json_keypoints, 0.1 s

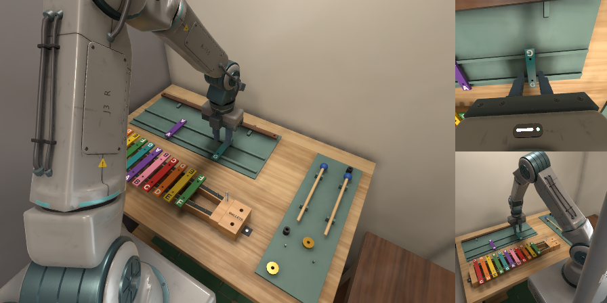R 539 98 881, -1 0 -100, 4 -100 0, 29. Camera 67 -213 1436, 58 36 -73, 53 -85 1
{"arm": {"points": [540.6, 98.3, 1000.5, 538.2, 122.7, 880.5, 540.2, 73.7, 880.6]}}

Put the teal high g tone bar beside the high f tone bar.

{"arm": {"points": [539.6, 97.8, 995.6, 537.9, 122.3, 875.6, 539.9, 73.3, 875.6]}}
